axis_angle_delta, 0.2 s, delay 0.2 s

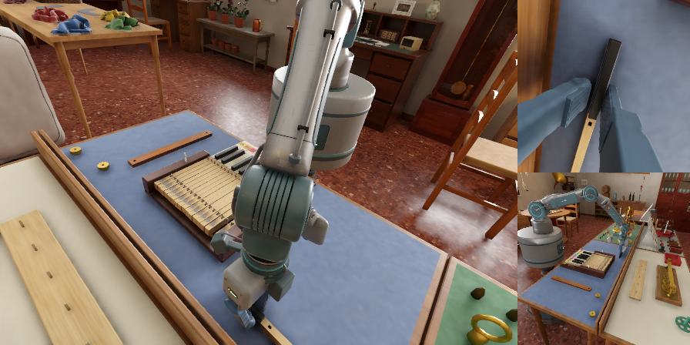R 705 70 742, 0 0 -100, -94 34 0, 17. Base. Camera 920 119 1196, -76 -25 -60, -39 92 10

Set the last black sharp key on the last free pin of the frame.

position: 0.0 0.0 0.0; rotation: -0.20 -0.98 0.03 0.1; gripper: 0.0
base: 0.0 0.0 0.0
